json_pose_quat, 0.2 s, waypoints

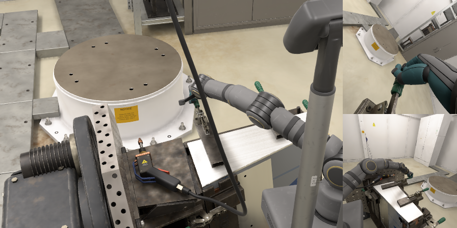R 654 288 876, 18 -11 -98, 98 5 18, 0, tips 30 55 85, 17 35 53, 5 33 52. Camera -1009 616 2075, 80 -11 -59, -16 -99 -3
{"arm": {"position": [0.654, 0.288, 0.876], "rotation": [0.105, 0.688, 0.717, 0.024], "gripper": 0.000, "thumb": [0.030, 0.055, 0.085], "index": [0.017, 0.035, 0.053], "middle": [0.005, 0.033, 0.052]}}

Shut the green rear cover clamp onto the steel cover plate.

{"arm": {"position": [0.657, 0.289, 0.876], "rotation": [0.101, 0.688, 0.718, 0.020], "thumb": [0.029, 0.055, 0.085], "index": [0.017, 0.035, 0.054], "middle": [0.004, 0.035, 0.056]}}
